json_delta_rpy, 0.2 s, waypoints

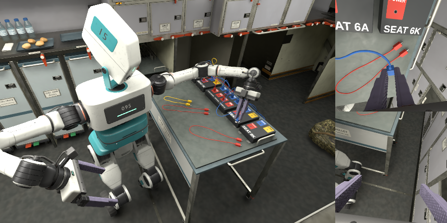R 429 -228 1067, 6 62 -78, 99 -10 0, 128. L 389 572 949, 21 -45 -87, 98 7 20, 15. Base. Camera 858 -284 1728, -62 45 -64, 59 81 1

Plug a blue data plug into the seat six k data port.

{"right": {"position": {"x": -0.1, "y": -0.1, "z": 0.0}}, "left": {"position": {"x": 21.6, "y": 53.8, "z": -1.3}, "rotation": {"roll": 19.5, "pitch": -0.2, "yaw": -2.4}, "grip": 0.00}}
